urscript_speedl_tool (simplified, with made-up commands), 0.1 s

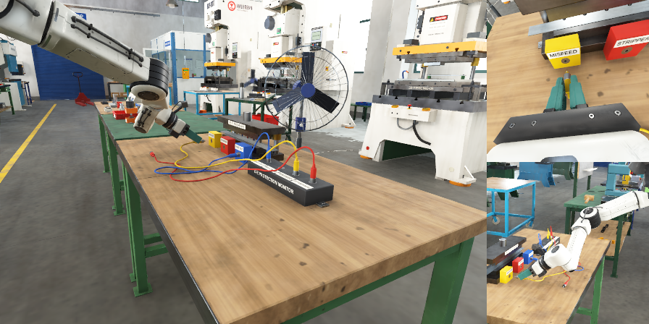R -191 254 1222, 69 60 39, 49 0 -87, 13. Base. Camera 295, 0 28 96, 100 -1 0

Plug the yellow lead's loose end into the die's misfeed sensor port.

speedl(in_tool([0.004, -0.007, 0.000, 0.00, 0.00, 0.00]), a=5)
rq_move(254)
set_base([0.000, 0.000, 0.00])
